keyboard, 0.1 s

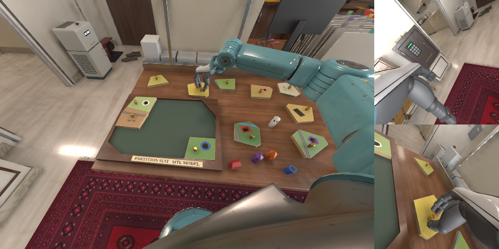R 71 395 510, 0 100 0, -55 0 84, 23, tips 15 28 124, 24 66 126, 7 66 125. L -484 126 -315, 0 100 0, 87 0 -49, 96, tips 15 12 123, 21 -106 124, 4 -106 125. Base. Head -22 54. Camera 435, 0 81 58, 100 0 0

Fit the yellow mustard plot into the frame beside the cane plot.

R> d1 f4
